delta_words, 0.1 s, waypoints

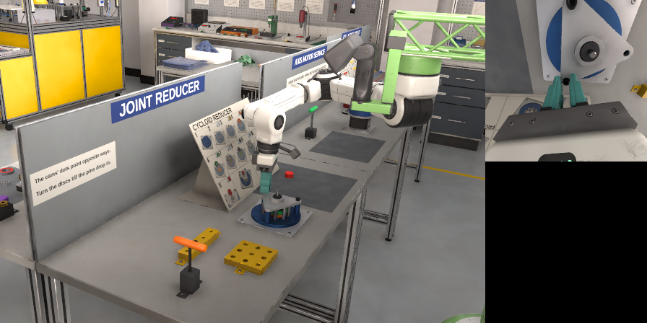R 100 641 1420, 0 100 0, -24 0 -97, 17. Base. Camera 1570, 2 36 93, 100 -4 0

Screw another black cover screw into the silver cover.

R right 0 ccw 31 B500500500
